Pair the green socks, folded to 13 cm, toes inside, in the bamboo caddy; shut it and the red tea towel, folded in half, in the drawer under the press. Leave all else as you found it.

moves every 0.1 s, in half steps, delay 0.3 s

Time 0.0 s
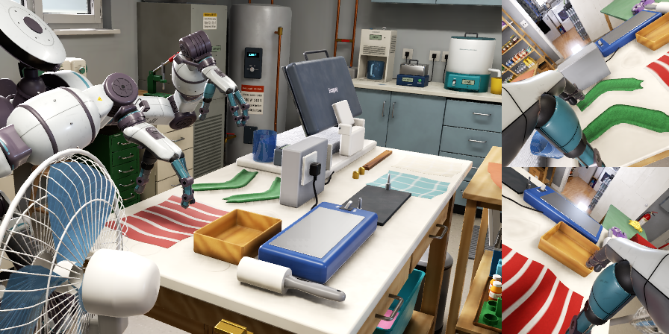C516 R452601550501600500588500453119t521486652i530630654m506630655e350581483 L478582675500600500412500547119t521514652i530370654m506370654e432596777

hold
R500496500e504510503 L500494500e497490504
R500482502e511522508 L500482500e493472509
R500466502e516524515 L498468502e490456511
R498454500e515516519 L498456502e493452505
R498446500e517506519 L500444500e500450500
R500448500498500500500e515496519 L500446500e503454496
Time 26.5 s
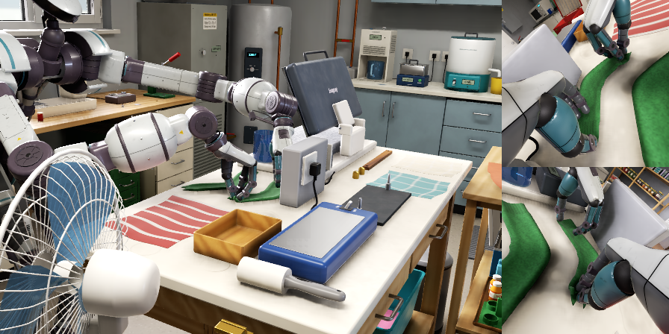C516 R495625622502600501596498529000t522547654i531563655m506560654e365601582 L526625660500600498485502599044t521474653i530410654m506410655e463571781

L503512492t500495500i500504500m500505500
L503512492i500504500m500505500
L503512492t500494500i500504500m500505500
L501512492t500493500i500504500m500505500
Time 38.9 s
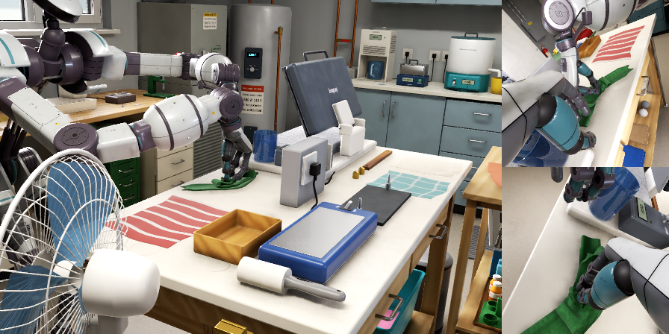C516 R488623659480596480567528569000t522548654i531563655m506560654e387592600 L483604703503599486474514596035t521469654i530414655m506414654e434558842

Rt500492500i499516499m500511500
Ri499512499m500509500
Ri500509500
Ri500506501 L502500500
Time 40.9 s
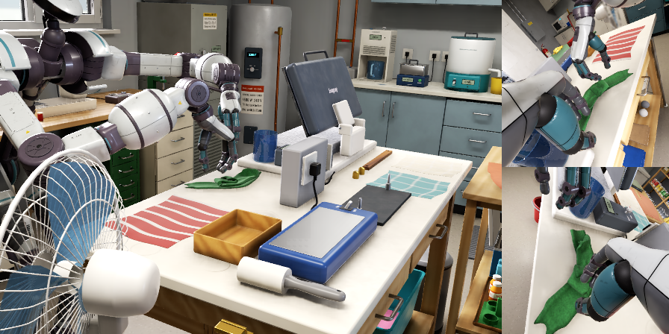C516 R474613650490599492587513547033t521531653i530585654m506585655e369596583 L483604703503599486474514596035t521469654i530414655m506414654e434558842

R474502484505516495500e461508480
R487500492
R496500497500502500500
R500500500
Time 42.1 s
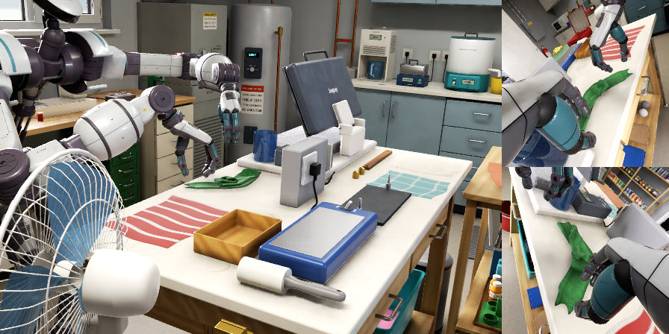C516 R461616646500600501598500522041t521527653i530589655m506589654e351604575 L483604703503599486474514596035t521469654i530414655m506414654e434558842

R499528504
R500524500
R498514500
R498508500
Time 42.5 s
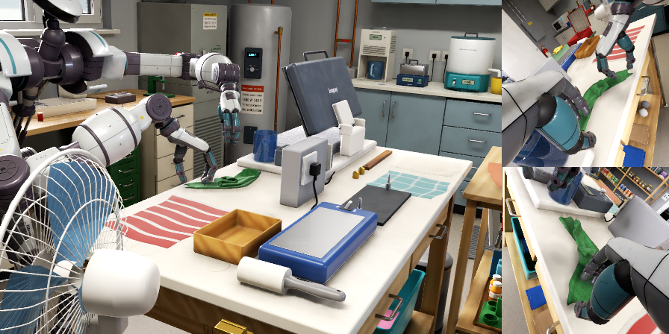C516 R460623648502600500599498517042t521527653i530589655m506589654e349609577 L483604703503599486474514596035t521469654i530414655m506414654e434558842

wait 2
R502508500t500503501i500497500m500497500
R504510501t500504500i500495500m500495500
R506510501t500505500i500495500
R508510501t500506500i500495500m500495500
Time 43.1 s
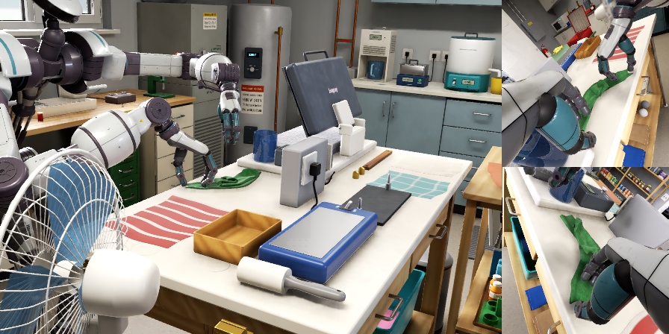C516 R460625649502600500599498517042t521527653i530589655m506589654e348611577 L483604703503599486474514596035t521469654i530414655m506414654e434558842

R508510501i500495500m500495500
R508510501t501506500i500495500m500495500
R508512499t501507499i500495500m500495500
R508512499t501508499i500495500m500495500
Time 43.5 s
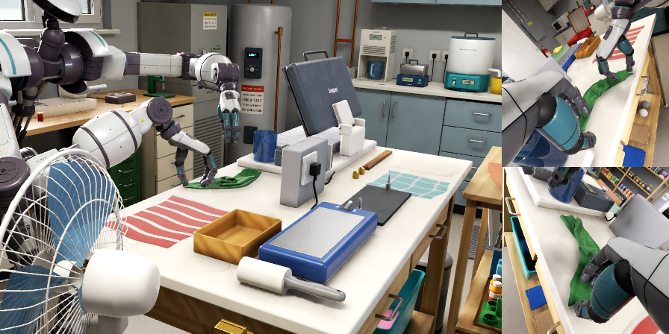C516 R461625649502600500599498517035t521528653i530584655m506584654e349610578 L483604703503599486474514596035t521469654i530414655m506414654e434558842

R508512501t500508499i500495500m500495500
R508510501i500495500m500495500
R506510501t500505500i500495500m500495500
R506510501t500505500i500495500m500495500
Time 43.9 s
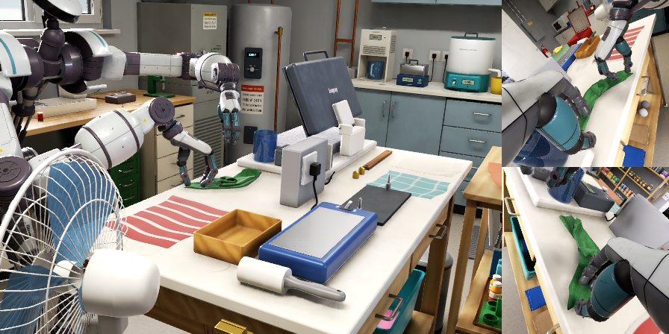C516 R462625649502600500599498517026t521531653i530578655m506578654e351610578 L483604703503599486474514596035t521469654i530414655m506414654e434558842

R506510499t500505500i500495500m500495500
R508512499t500507500i500495500m500495500
R508512499t500508499i500495500m500495500
R508512501t500509499i500495500m500495500
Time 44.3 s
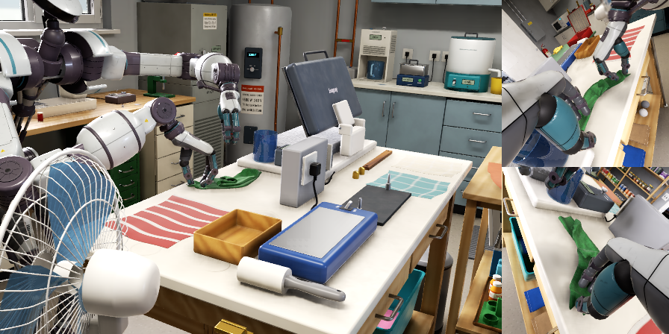C516 R464625649502600500599498517016t521535654i530572655m506571654e351610579 L483604703503599486474514596035t521469654i530414655m506414654e434558842

Rt500510499i500495500m500495500
Ri500495500m500495500
Rt501507500
Rt501508499
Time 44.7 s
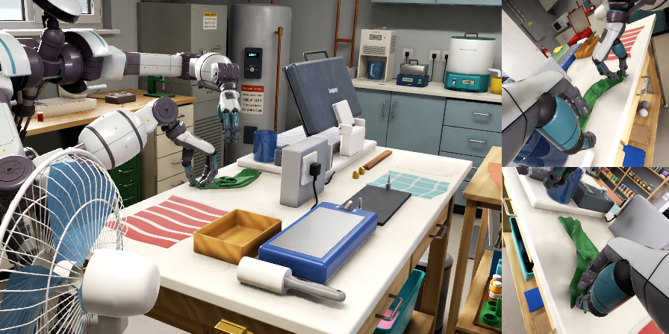C516 R465625649502600500599498517008t521538654i530567655m506566655e353610579 L483604703503599486474514596035t521469654i530414655m506414654e434558842

Rt501506499
Rt502515496i499492497m500496498
Rt503525491i499485494m501492496
R502510498t504534486i499479490m501490494
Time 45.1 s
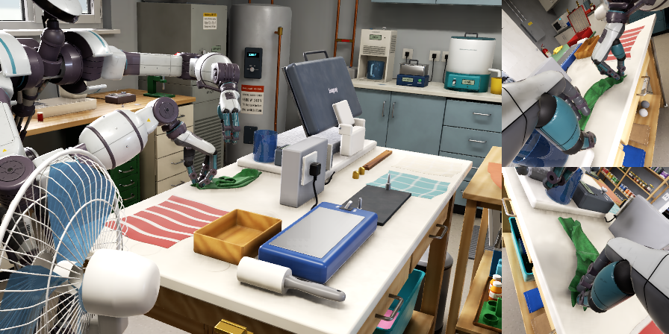C516 R465625649502600500599498517000t521544654i530562655m506561655e353610579 L483604703503599486474514596035t521469654i530414655m506414654e434558842

R506498499i499480491
R510486502
R512474502m501492496
R510470502
R504480501
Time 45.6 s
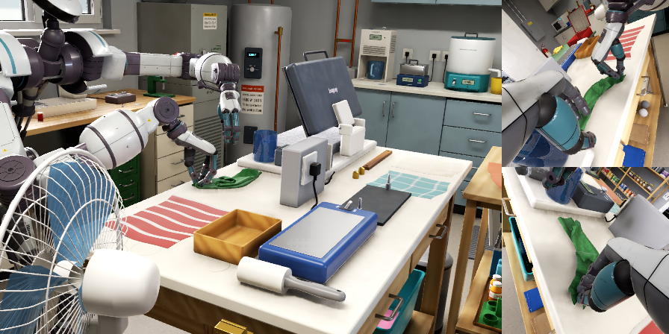C516 R465625649501600500599499517000t521545654i529560654m506559653e353610580 L483604703503599486474514596035t521469654i530414655m506414654e434558842

hold
hold
hold
hold
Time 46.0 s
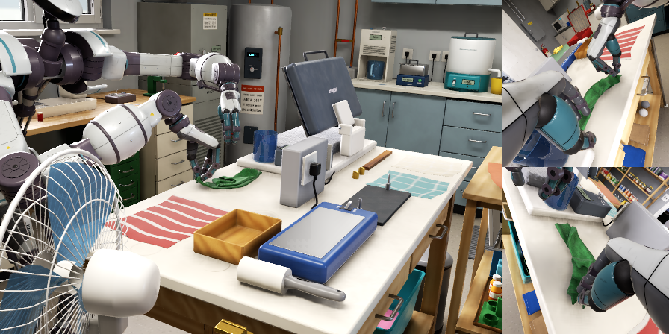C516 R467620650502600500599498517000t520545654i529559654m505558653e356608580 L483604703503599486474514596035t521469654i530414655m506414654e434558842

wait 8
R508494501499494506500
R518488503497488510500
R531482507494480515500
R541482512491474519500
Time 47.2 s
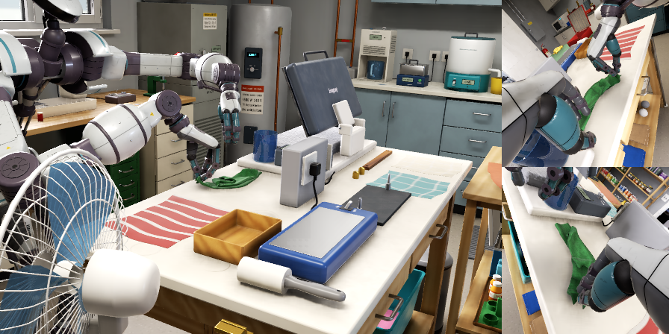C516 R467620650501600500598499517000t520545654i529559654m505558653e356608580 L483604703503599486474514596035t521469654i530414655m506414654e434558842

R548482515491472521500e578442530
R552486518490472523500
R554492520490472523500
R553502526491472521500
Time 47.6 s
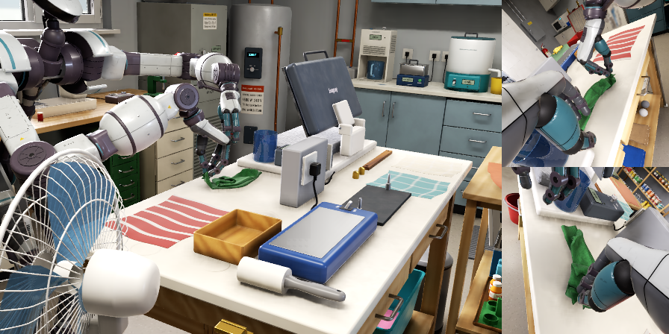C516 R474616651490599494594511532000t520545654i529559654m505558653e366601583 L483604703503599486474514596035t521469654i530414655m506414654e434558842

R549512526491474519500
R541520524493478517500
R528524516494484511500
R517526511495488507500
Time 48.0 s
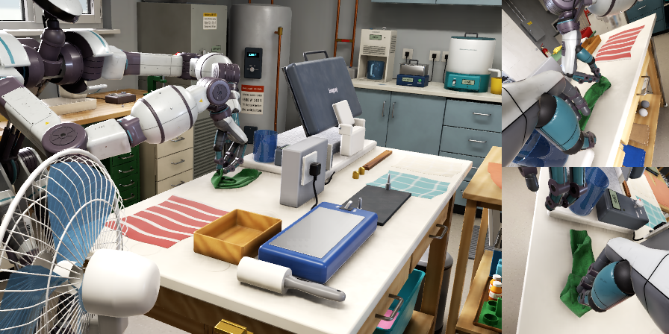C516 R483615655478596485584527547000t520546654i529559654m505558653e383590593 L483604703503599487474514596035t521469654i530414655m506414654e434558842

R508516503
hold
hold
hold
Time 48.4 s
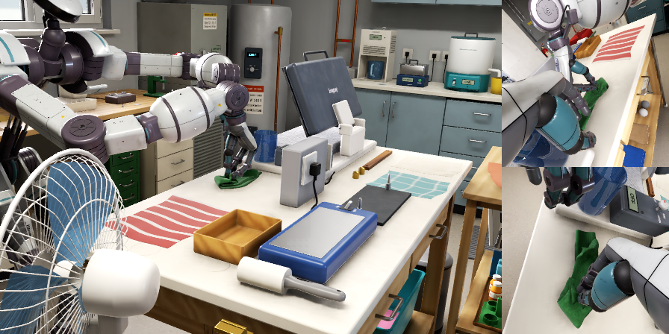C516 R489620658470593477574537556000t520546654i529559654m505559654e392586603 L483604703503599486474514596035t521469654i530414655m506414654e434558842

hold
hold
hold
hold
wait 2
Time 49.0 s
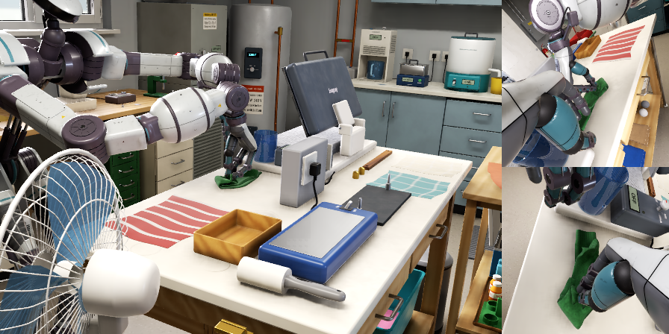C516 R489620658471593477573537557000t520546654i529559654m505559654e392587603 L483604703503599486474514596035t521469654i530414655m506414654e434558842

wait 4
Rt505531488i499483492m501493496 Lt500501500i500499500m500499500
Rt504520492i500495497m501500498
Rt502503497i500509500m500513500
Rt501491500i499517502m500519502 Lt500501500
Rt502488500i499518501m500518501
Rt501488502i500514500
Rt500495500i500505499m501504500
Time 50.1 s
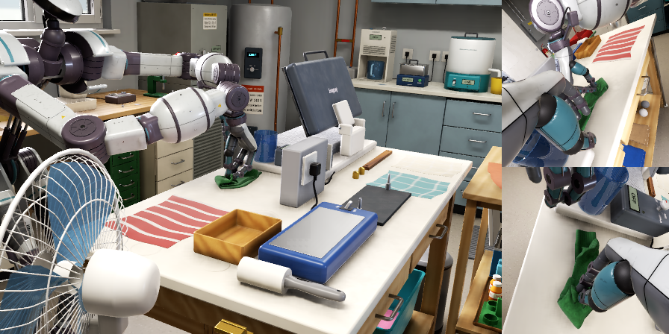C516 R489620658471593477573537557000t520548653i530563654m506562653e392587603 L483604703503599486474514596036t521470653i530414655m506414654e434558842

Rt500499500
Ri500499500m500499500
hold
hold
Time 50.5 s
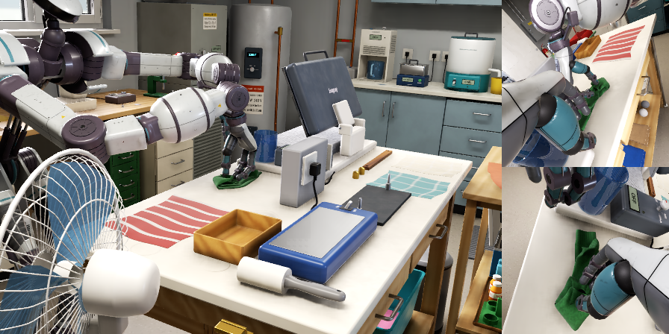C516 R489620658471593477573537557023t522537653i530580655m506580654e392587603 L483604703503599486474514596037t521470653i530414655m506414654e434558842

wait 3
R504500503
R515496510
R523490520
R529482525
R525472520
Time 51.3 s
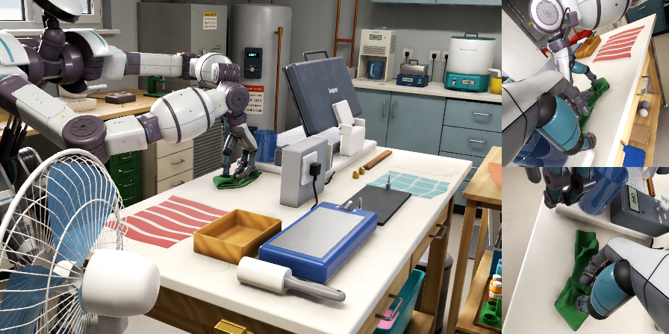C516 R490620659471593477573537557023t522536653i530579654m506579654e392586603 L483604703503599486474514596037t521470653i530414655m506414654e434558842

R515452510
R497438495500502498500
R468440471501512494500e477484454
R441452447502522490500e449502421
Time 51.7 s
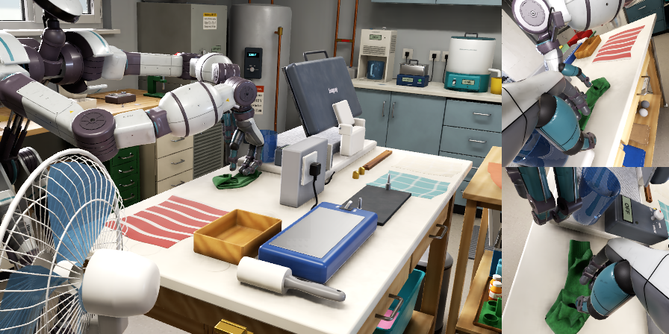C516 R495615663470593477573538557023t522536653i530579654m506579654e397583609 L483604703503599486474514596037t521470653i530414655m506414654e434558842

R422470427504528488500e424522403
R413484420504532486500e410532403
R409490417504536486500e399532406
R409492419504536486500 L503502496
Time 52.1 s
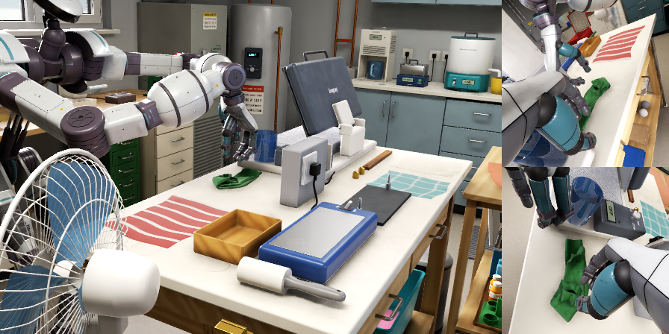C516 R487604656473594480581533549023t522536653i530579654m506579654e393580600 L483604703503599486474514596037t521470653i530414655m506414654e434558842

R409492419504534488500 L515508482502504500500
R409492417504534488500 L528514466506508501500
R409492417504536488500 L538518451508512501500
R409494417504536486500 L543520446508514499500
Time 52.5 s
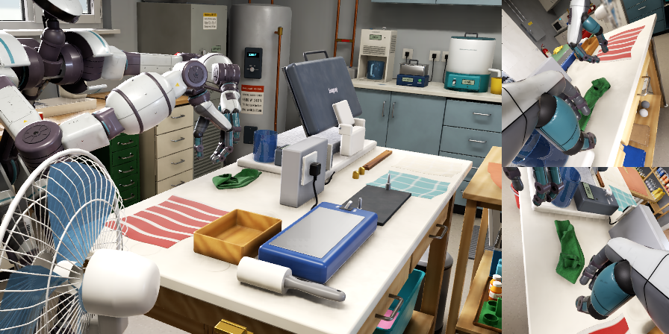C516 R469602639481597489594522527023t522536653i530579654m506579654e372587580 L483604703503599486474514596037t521470653i530414655m506414654e434558842

R409492417502534486500e377504443 L542520448508514499500e547512432
R409492419502534488500e376496449 L540520449508512501500e543510432
R411490424504534488500 L540518449506512501500e541510429
R420492431504530488500 L540520449506512499500
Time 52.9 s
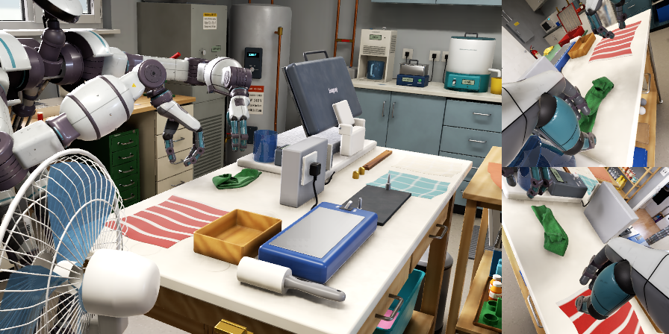C516 R450600622489599496599511503023t522536653i530579654m506579654e348591566 L491608693502600491483509598037t521471653i530414655m506414654e443562830

R437494446501524492500 L535518455506512499500
R459496463501516496500 L528514464506510499500
R480498483500508498500 L517508480
R495500495
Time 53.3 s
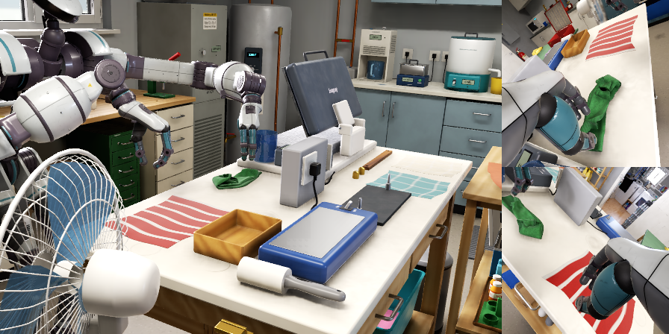C516 R433598607499600500598501480023t522536653i530579654m506579654e321590557 L500612683500600496492504600037t521471653i530414655m506414654e452564815

hold
hold
L501516508498500500500
L502532514
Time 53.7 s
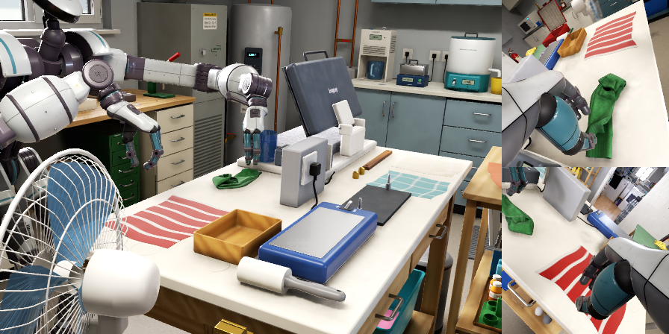C516 R429598603500600500597500475023t522536653i530579654m506579654e313589555 L503614679500600498496502600037t521471653i530414655m506414654e456565808

L502538516498500500500
L502532510498500500500
L501530506
L500526502
